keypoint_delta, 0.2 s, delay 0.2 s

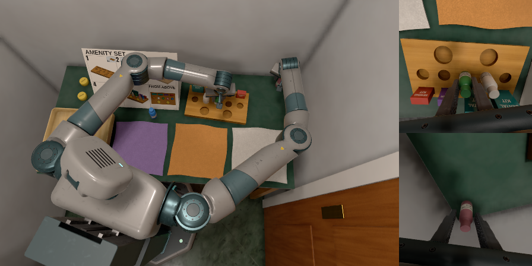R 422 1108 688, 20 93 32, -84 0 54, 47. L 92 1102 578, 0 98 21, -100 1 -5, 31. Base. Camera 1161, 0 94 34, 100 0 0

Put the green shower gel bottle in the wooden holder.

R500500500496499503506499496 L500500500487500499513500500 B500500500
